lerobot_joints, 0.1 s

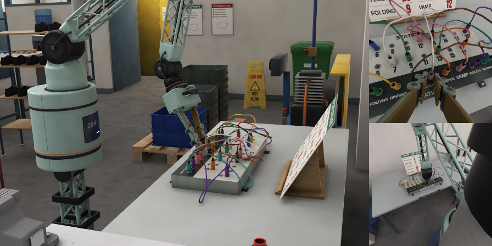R joints -4 51 143 21 -43 9, 652 -42 83, 47 -21 -86, -41 -91 0, 17. Torso joints 235. Base. Camera 1190 -1621 633, -35 90 -26, 94 35 -4
{"j1.pos": -3.7, "j2.pos": 50.6, "j3.pos": 142.8, "j4.pos": 20.7, "j5.pos": -43.1, "j6.pos": 8.8, "grip.pos": 9, "t1.pos": 235.3, "forward.pos": 0.0, "left.pos": 0.0, "turn_left.pos": 0.0}

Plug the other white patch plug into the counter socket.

{"j1.pos": -3.8, "j2.pos": 50.5, "j3.pos": 142.9, "j4.pos": 20.8, "j5.pos": -43.3, "j6.pos": 8.8, "grip.pos": 16, "t1.pos": 235.3, "forward.pos": 0.0, "left.pos": 0.1, "turn_left.pos": 0.0}
